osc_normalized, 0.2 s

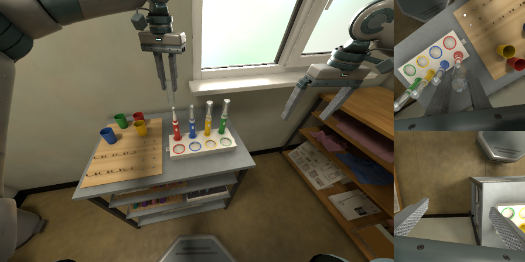R 498 -389 1038, 0 0 -100, 0 100 0, 128. L 607 92 1098, 0 1 -100, 26 97 1, 31. Base. Camera 137 -4 1324, 71 -1 -70, -2 -100 0

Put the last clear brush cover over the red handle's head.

[0.001, 0.003, 0.001, 0.000, 0.000, 0.000, -1.00, -0.002, -0.002, -0.033, 0.000, 0.000, 0.000, 0.61, 0.000, 0.000, 0.000]
